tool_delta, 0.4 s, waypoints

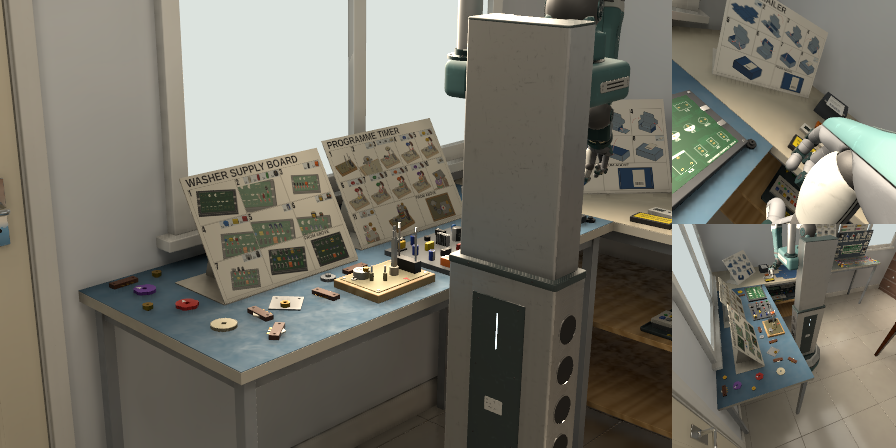R 659 682 2482, -14 98 11, 63 0 78, 22, tips 16 22 106, 17 72 107, 6 44 75. Base. Camera 1625, 0 31 95, 100 1 0

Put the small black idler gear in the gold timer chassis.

R501499500500500500501t500500500i500500500m500500500 B500500487
